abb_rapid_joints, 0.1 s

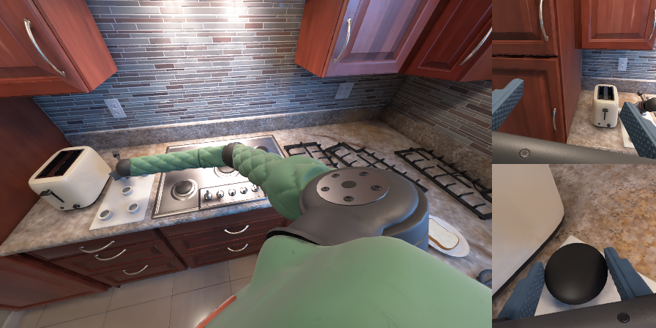R joints 59 24 -75 75 19 -45 -123, 1037 -36 44, 79 17 -59, 21 -98 0, 67. L joints -8 56 53 129 -88 56 -21, 561 575 578, 91 -40 -7, -41 -88 -26, 110. Torso joints 854. Base. Head -47 44. Camera 119 -55 702, 49 -53 -69, -73 -69 1
T_ROB_R: MoveAbsJ [59.4,23.6,-74.8,75.0,19.3,-45.4,-123.0], vmax, fine, tool0;
T_ROB_R: g_MoveTo 67.2;
T_ROB_L: MoveAbsJ [-8.3,55.6,52.8,129.2,-88.3,56.3,-20.7], vmax, fine, tool0;
T_ROB_L: g_MoveTo 110.0;
Set_torso [854.1];
Set_base [0.0,0.0,0.0];
Set_head [-46.6,43.5];

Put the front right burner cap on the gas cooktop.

T_ROB_R: MoveAbsJ [60.6,24.2,-74.6,76.7,20.8,-47.0,-123.6], vmax, fine, tool0;
T_ROB_R: g_MoveTo 57.3;
Set_base [0.0,0.1,0.0];
